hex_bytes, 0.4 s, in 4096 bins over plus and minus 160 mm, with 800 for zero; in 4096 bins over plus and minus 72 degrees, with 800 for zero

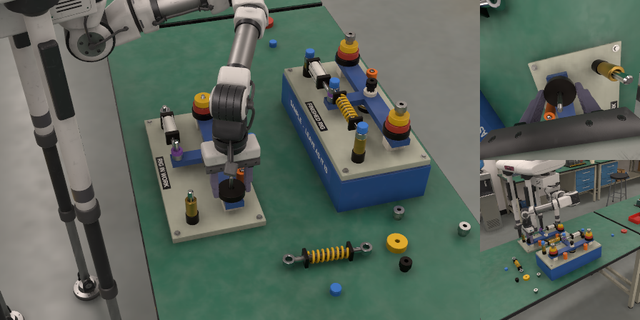R -23 965 971, 0 100 0, -97 0 -25, 57. Base. Camera 1837, 0 67 74, 100 1 0

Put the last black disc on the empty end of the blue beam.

8008028148008008005C0800800800
